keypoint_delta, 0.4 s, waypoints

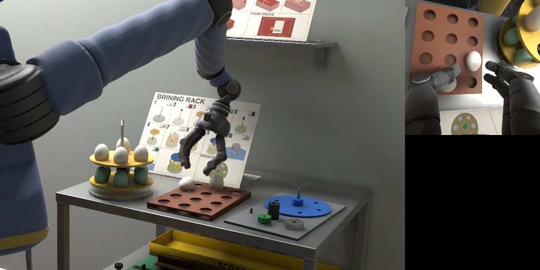R 2 465 1841, -35 87 -34, -86 -16 48, 53, tips 0 -39 176, 15 37 178, -15 37 178. Base. Camera 1358, 1 20 98, 100 -4 0

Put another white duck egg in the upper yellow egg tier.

R478543477507505506499504511t500500500i500500500m500500500 B500500500
